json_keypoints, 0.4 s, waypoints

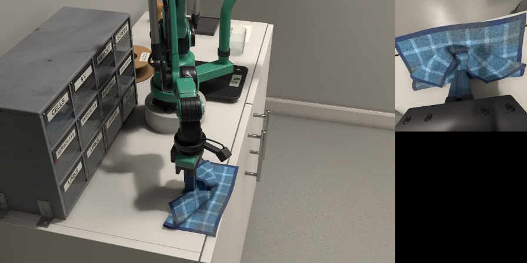R 237 -99 814, 0 0 -100, 69 -72 0, 0. Camera 806 -433 1440, -68 42 -60, 52 85 0
{"arm": {"points": [237.3, -99.4, 934.0, 230.4, -92.1, 814.0, 244.1, -106.6, 814.0]}}

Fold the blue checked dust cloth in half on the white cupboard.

{"arm": {"points": [269.2, -67.4, 934.0, 263.0, -59.9, 814.0, 277.0, -74.2, 814.1]}}
